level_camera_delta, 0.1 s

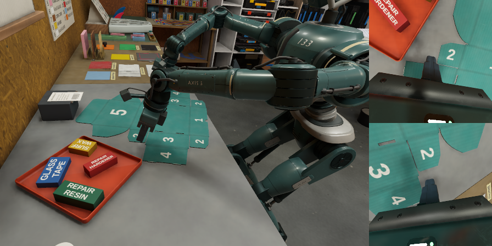R -88 421 944, -33 94 -1, -94 -33 5, 0. L -101 418 545, -33 95 2, 4 0 100, 0. Base. Camera 460, 5 54 84, 100 -9 0

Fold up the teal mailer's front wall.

R497519501500500500501 L498518500500500500500 B500500500
